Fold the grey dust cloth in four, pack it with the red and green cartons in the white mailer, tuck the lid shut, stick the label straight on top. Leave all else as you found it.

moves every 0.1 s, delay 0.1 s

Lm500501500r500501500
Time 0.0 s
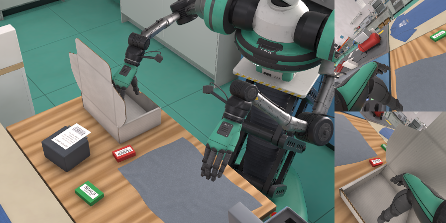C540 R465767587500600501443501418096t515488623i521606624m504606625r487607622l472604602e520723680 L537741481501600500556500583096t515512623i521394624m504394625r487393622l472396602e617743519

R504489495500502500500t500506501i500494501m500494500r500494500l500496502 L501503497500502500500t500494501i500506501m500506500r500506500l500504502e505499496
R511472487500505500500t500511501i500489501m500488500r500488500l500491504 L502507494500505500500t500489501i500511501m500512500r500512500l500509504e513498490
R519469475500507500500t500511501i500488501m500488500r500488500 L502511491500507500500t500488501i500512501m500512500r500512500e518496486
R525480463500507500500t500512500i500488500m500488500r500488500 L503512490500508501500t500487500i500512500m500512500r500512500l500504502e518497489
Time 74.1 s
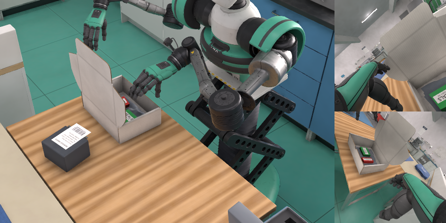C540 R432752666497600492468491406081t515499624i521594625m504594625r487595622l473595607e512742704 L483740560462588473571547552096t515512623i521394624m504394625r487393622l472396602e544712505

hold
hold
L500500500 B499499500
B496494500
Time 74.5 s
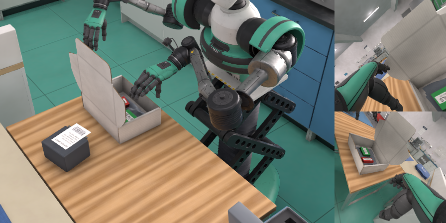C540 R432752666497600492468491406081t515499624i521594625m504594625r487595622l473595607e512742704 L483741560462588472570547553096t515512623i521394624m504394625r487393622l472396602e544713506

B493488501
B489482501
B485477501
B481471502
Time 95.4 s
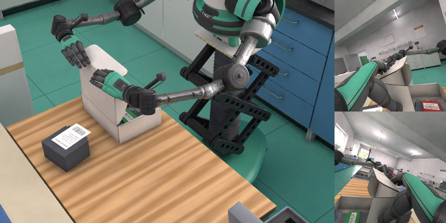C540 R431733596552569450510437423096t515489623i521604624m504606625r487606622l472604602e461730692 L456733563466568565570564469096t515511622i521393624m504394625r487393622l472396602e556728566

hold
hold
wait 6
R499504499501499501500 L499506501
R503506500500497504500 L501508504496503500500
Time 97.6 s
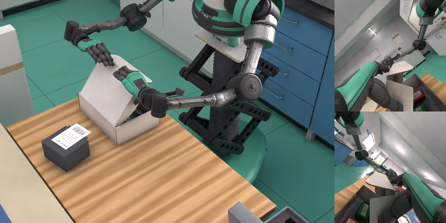C540 R446744608541571443550430449096t515490622i519595627m504606625r487606622l472604602e467743704 L470744575458571556535570438096t517511623i518403626m504394625r487393622l472396602e569740567

R511517509494492511500i501499500 L512518509491508508500
R510517508495492511500i502500500 L510518508491507508500t496497500i503504501
R509516507496493510500i502502499 L508516507491507507500t495497500e506502499
R506510504498496506500t497503500 L506510504i503503501
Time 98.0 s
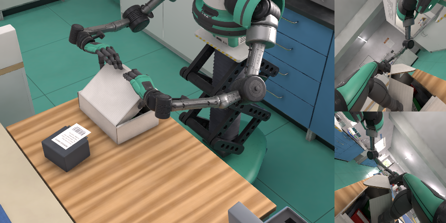C540 R451751611536572441566436461095t515490623i520594627m504606625r487606622l472604602e469746707 L475751579454573551519565426096t516510623i519404626m504394625r487393622l472396602e573743568

Ri501501500 L502504501
Ri500502500 Li503502500
Rt498501500i500502500
Ri500507498 L500500501499501501500i502501500
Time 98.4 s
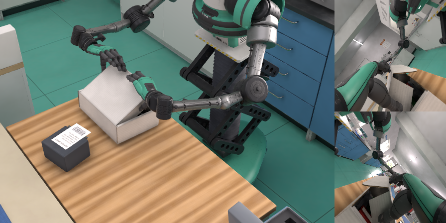C540 R452754613534573441570439464095t515491623i522597627m504606625r487606622l472604602e470747708 L477754579454573550515562423096t515510623i520403627m504394625r487393622l472396602e575743568

Ri500508498 Li502503501
Li502504501
Li502504501
Li502502501
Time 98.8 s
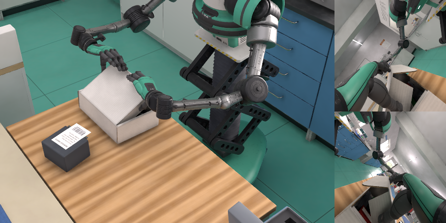C540 R452754613534573441570439464096t515490623i522605624m504606625r487606622l472604602e469747708 L477754579453574549515561422096t516510623i521403626m504394625r487393622l472396602e575743568

Li502502501
Rt498502500 Li502501500
hold
Li501500499
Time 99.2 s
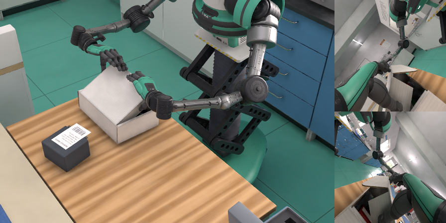C540 R452754613534573441570439464096t515490623i522606624m504606625r487606622l472604602e469747708 L477754579453573549515561422096t516510623i521403627m504394625r487393622l472396602e575743568

Li501500500
Li501502501
Li501503501
Lt496498500i502502500
Li502501500
hold
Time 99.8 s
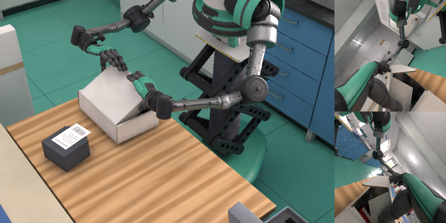C540 R452754613534573441570439464096t515490622i522606624m504606625r487606622l472604602e469747708 L477754579453574549515561422096t515509623i521402626m504394625r487393622l472396602e575743568

Rt498502501
hold
Li502502501
hold
Li501503501
hold
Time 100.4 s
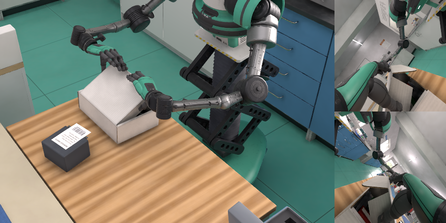C540 R452754613534573441570439464096t515489623i522606624m504606625r487606622l472604602e469747708 L477754579453573549515561422096t515509623i521402626m504394625r487393622l472396602e575743568

Li501502500
hold
Lt497498500i502501500
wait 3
Li501502500
Li501503501
hold
Li501503501
Li501504501
hold
hold
Li501503500
Li501502500
Li501503500
Li501505501
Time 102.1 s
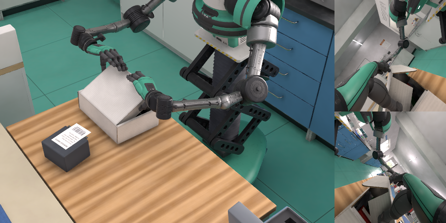C540 R452754613534573441570439464096t515490623i522606624m504606625r487606622l472604602e469747708 L477754579453573549515561422096t515509623i521403626m504394625r487393622l472396602e575743568

Li501505502
Li501506502
Li502504501
Li502502500
Li502501500
hold
Rt499502500
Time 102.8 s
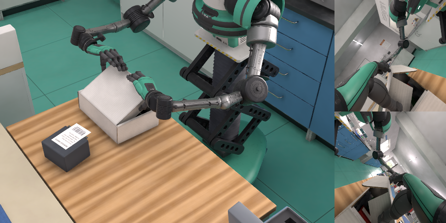C540 R452754613534573441570439464096t516490623i522606624m504606625r487606622l472604602e469747708 L477754579453573549515561422096t515509623i521403626m504394625r487393622l472396602e575743568

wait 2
Li501502500
Rt497503500
hold
Rt497503501 Lt497498500i500504501
hold
Li500505501
Li501505501
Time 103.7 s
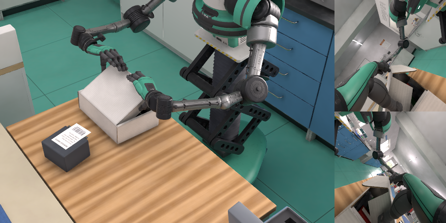C540 R452754613534573441570439464096t515489623i522606624m504606625r487606622l472604602e469747708 L477754579453573549514561422096t515509622i520403626m504394625r487393622l472396602e575743568

Rt498503500
hold
hold
Rt498503501
hold
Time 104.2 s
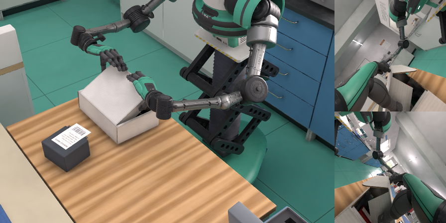C540 R452754613534573441570439464096t515490623i522606624m504606625r487606622l472604602e469747708 L477754579453573549514561422096t515510622i520403626m504394625r487393622l472396602e575743568

hold
Li502505501
Rt499504500 Lt498498500
hold
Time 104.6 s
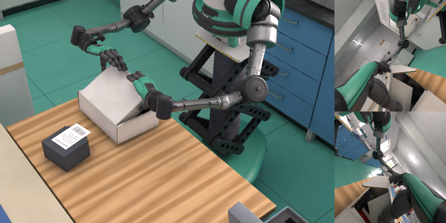C540 R452754613534573441570439464096t515489623i522606624m504606625r487606622l472604602e469747708 L477754579453573549514561422095t515510622i521404626m504394625r487393622l472396602e575743568

hold
Li501505502
Lt497498501
Li501503500
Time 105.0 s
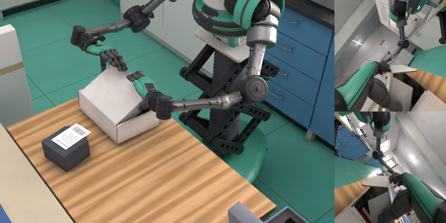C540 R452754613534573441570439464096t516490622i522606624m504606625r487606622l472604602e469747708 L477754579453573550514562422096t516509622i521403627m504394625r487393622l472396602e575743568

Li501502500
Rt497502501 Li501499499
Li501496498
Li501494498
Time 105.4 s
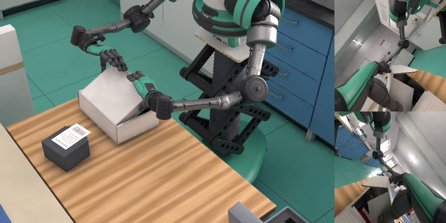C540 R452754613534573441570438465096t516488622i522606624m504606625r487606622l472604602e469747708 L477754579453573550514562423096t516511623i521405627m504394625r487393622l472396602e574743568

Li502492497
Rt497505501 Li502491497
Rt497504500 Li502490497
Li502490496
Li502491497
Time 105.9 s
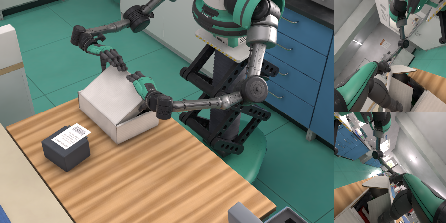C540 R452754613534573441570439464096t515489623i522606624m504606625r487606622l472604602e469747708 L477754579453574549515561422096t515510623i521398625m504394625r487393622l472396602e575743568

Rt498504501 Li501493497
Lt499498500
Lt500498500i500498499
Lt501499500i500499499
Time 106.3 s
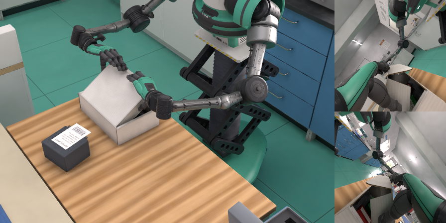C540 R452754613534573441571439464096t514490623i522606624m504606625r487606622l472604602e469747708 L477754579453574549514561422096t513509623i522392623m504394625r487393622l472396602e575743568

Rt500504501
Rt500503501 Lt502498500i499499499
Lt502497501i499499500
hold
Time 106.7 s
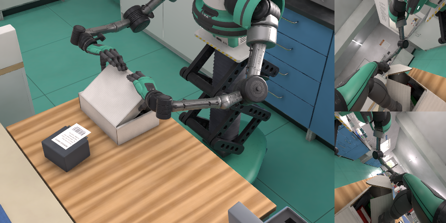C540 R452754613534573441571439464096t514490623i522606624m504606625r487606622l472604602e469747708 L477754579453574549514561422096t514510623i522393624m504394625r487393622l472396602e574743568

Rt500503500 L502498500502495497500t502497501
L504496499503489494500i499501500
L507497495504485493500
Rt501501500 L509499491504484492500i499503501
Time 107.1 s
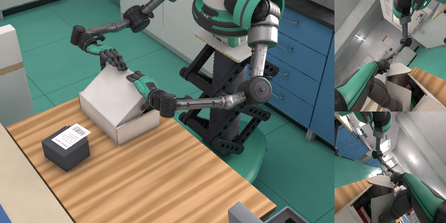C540 R452754613534573441571439465096t514491623i521606624m504606625r487606622l472604602e469747708 L478753579453575546525562426096t516509623i521391623m504394625r487393622l472396602e578743568

Ri499499500 L511504486504483492500
L511508483504483492500i499504501
L511511487504484492500t500502500i499506502
Rt500500501i500501500 L511510494504484491500t499504500
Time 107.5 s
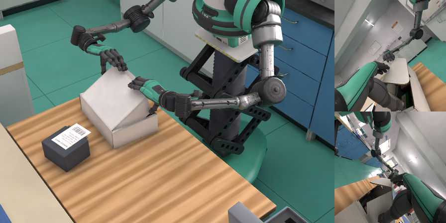C540 R452754612534573441571439465096t515491623i521605624m504606625r487606622l472604602e469747708 L482755573451578539549562439096t516507623i521391623m504394625r487393622l472396602e590744567

R500498502502504499500t500497501 L510506501504483491500t499504500i500506502e531493499
R500495505505511496500t500497500 L509502505504483492500e531490498
R498496509506515494500 L508500507504484492500t500501500i499507502e528488498
R493500511507516494500t500499500 L507499508504484492500i499507502e524485496
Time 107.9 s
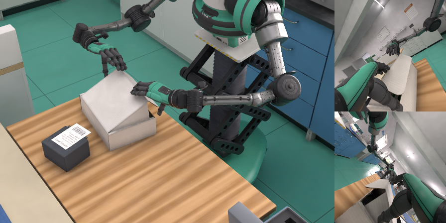C540 R452753614531575441564438455096t515489623i521606624m504606625r487606622l472604602e470748711 L486758573453582532570557457096t515512623i521394624m504394625r487393622l472396602e603742567

R489504512507516494500 L505498509504484492500i499508502
R486508513507516494500e505501526 L505498509504484491500i499509502
R490509513507516494500 L505496509504484491500i499509502
R498508511507516494500 L504496509504484492500
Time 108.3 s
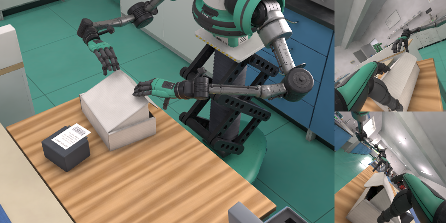C540 R447755619524578443546439435096t515488623i521606624m504606625r487606622l472604602e473749721 L489757576456586526584549478096t515512623i521400625m504394625r487393622l472396602e612734564

R505505509506516494500 L503496509504484492500i500506502
R508502506506516494500 L503496509504484492500i500505501
R507500504505511496500 L502497506503488494500i500504501
hold
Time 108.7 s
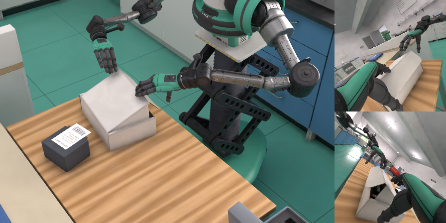C540 R449757623517582446522443421096t515488623i521606624m504606625r487606622l472604602e478750734 L490755580461589521592540503096t515513623i520406627m504394625r487393622l472396602e615728562

Li500501500
Li500499500
R500500500500500500500
R503499499502505498500
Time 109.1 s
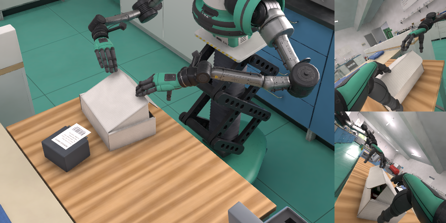C540 R449757623517582446522443421096t515488623i521606624m504606625r487606622l472604602e478750734 L490755580461590521592539504096t515513623i521405627m504394625r487393622l472396602e615728562

R507498499504511495500 Li500497499
R511497499506515494500 Li500497499
R512497498506516494500 Li500496499
R512498497506516495500
